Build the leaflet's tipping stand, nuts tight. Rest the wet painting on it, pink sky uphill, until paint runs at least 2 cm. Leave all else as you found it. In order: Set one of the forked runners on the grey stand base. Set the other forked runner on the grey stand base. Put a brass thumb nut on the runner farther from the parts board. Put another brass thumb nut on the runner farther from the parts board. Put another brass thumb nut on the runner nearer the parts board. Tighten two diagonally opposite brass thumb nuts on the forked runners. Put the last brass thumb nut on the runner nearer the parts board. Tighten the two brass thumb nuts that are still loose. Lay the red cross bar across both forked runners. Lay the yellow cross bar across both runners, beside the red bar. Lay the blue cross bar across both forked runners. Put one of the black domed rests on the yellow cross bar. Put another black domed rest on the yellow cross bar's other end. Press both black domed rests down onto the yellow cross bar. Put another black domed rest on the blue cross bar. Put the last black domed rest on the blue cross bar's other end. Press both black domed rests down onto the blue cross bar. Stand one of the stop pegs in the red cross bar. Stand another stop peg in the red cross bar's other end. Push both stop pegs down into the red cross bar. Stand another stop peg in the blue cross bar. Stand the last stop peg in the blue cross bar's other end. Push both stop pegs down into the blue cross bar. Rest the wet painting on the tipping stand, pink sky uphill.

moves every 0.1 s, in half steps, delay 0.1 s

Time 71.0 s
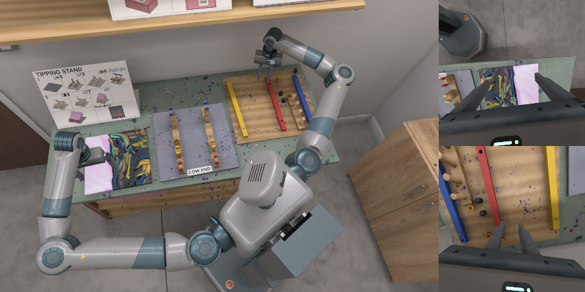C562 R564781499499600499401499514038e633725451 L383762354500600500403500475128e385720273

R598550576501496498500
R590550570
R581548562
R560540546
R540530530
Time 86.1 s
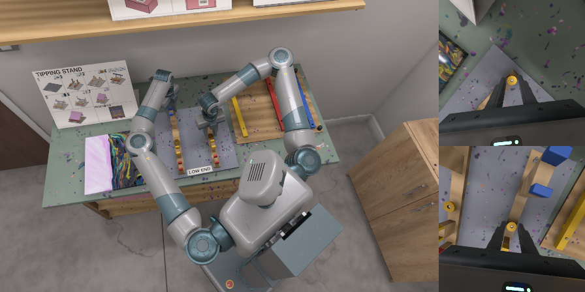C562 R494797420500600500588500548035e566711459 L443797452500600500536500593035e430730368

R501498498500358500500 L500498497500358500500
R500498497500358500500e499518504 L500498497500358500500
R500498497500358500500 L500496497500358500500
R500498497500358500500 L500496497500358500500
R500498497500358500500e500516503 L501498496500358500500e503496502
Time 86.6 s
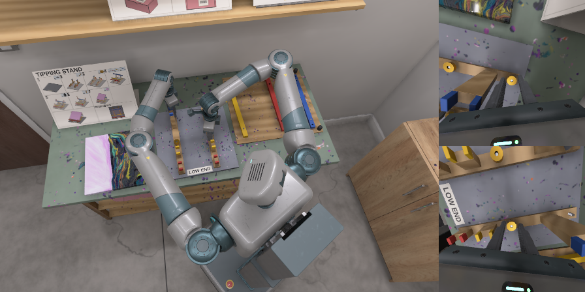C562 R494797420500600500501500600035e567714460 L443797452500600500436500577035e430728368

R500500497500358500500 L501498496500358500500
R500498497500360500500 L500498497500358500500
R501498496500360500500e502516504 L500498497500358500500
R500498497500358500500 L500498497500358500500
R500498497500358500500 L501498496500358500500e508492506
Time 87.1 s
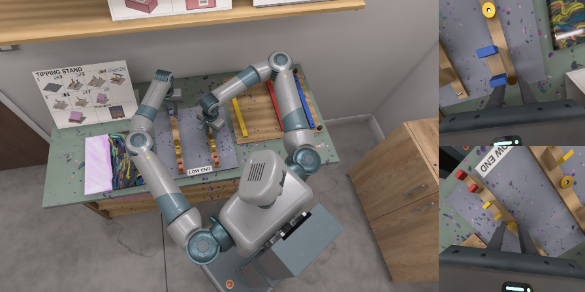C562 R494797420500600500414500551035e567718461 L443797452500600500401500483035e430727368

R500498497500358500500 L501498496500358500500
R500498497500358500500e500512503 L501498496500358500500
R500498497500358500500 L500498497500358500500
R500498497500358500500 L500496497500358500500
R500498497500358500500e499514502 L500496497500358500500e508494503
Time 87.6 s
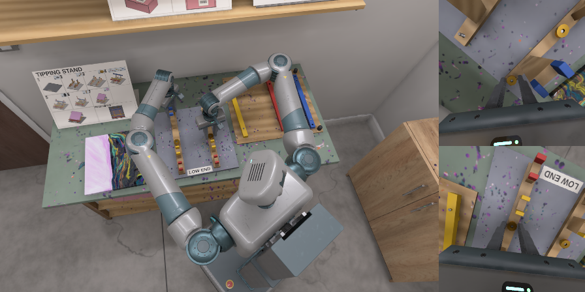C562 R494797420500600500413500451035e567721461 L443797452500600500466500406035e431726368

R500498497500358500500 L500498497502358501500
R500498497502358501500 L500498497502358501500
R500498497502358501500e499512502 L501498496500358500500
R500498497500364500500 L501498496500362500500
R500498497500400500500 L500498497500400500500e509496505
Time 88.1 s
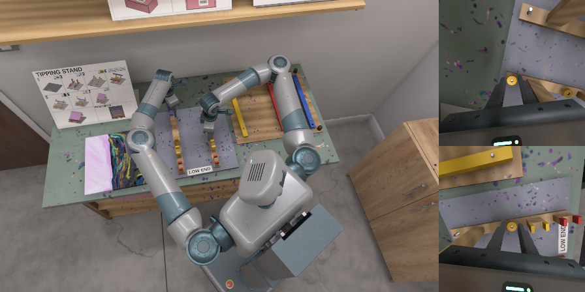C562 R494797420500600500500500400035e567724462 L443797452500600500565500424035e431724368

R500498497500446500500 L500498497500446500500
hold
hold
hold
hold
R500498497500500500465 L501498496502500501465
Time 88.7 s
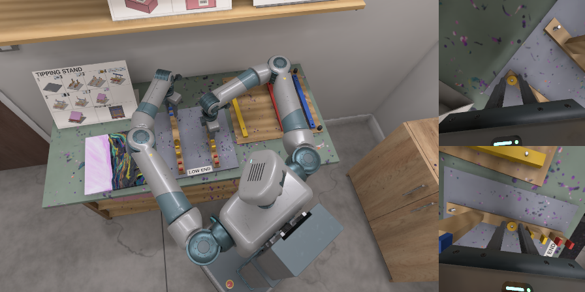C562 R494797420500600500533500406035e567724462 L443797452500600499587500450035e432723368

hold
hold
hold
R501498498500522500500 L500498497500522500500
R501498498500564500500e497494498 L500498497501566498500
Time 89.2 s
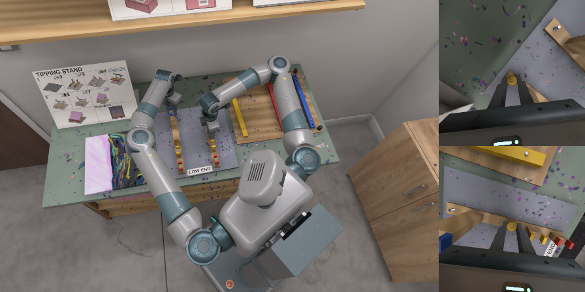C562 R494797420500600499532500405027e567724462 L443797452500600500586500450027e431723368

R501498498501606498500 L500498497501606498500
R500498497501630498500 L500498497501630498500
R500498497501640498500e497490498 L500498497500638500500e504512505
R500498497500642500500 L501498496500642500500
R500498497500642500500e497490498 L501498496500642500500
